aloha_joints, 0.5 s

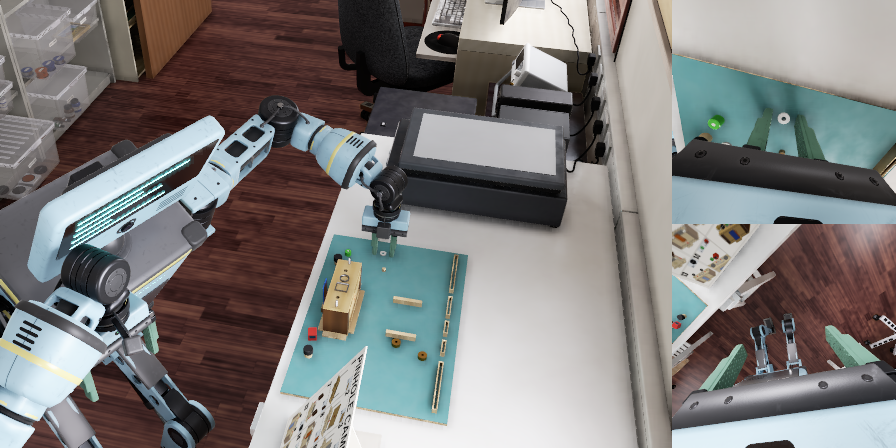R joints 140 31 -58 119 -55 116 -80, 340 -133 333, 0 0 -100, 0 -100 0, 110. L joints 101 105 -85 98 -87 73 -70, 318 646 21, -1 0 -100, 90 45 0, 32. Torso joints 299. Base. Camera 1047 -508 1257, -46 61 -65, 79 62 1
[1.771, 1.831, -1.479, 1.719, -1.515, 1.278, -1.224, 0.29, 2.452, 0.547, -1.020, 2.078, -0.960, 2.016, -1.396, 1.00, 0.299, 0.000, 0.000, 0.000]

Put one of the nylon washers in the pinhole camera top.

[1.772, 1.835, -1.471, 1.724, -1.514, 1.288, -1.222, 0.09, 2.452, 0.547, -1.020, 2.078, -0.960, 2.016, -1.396, 1.00, 0.299, 0.000, 0.000, 0.000]
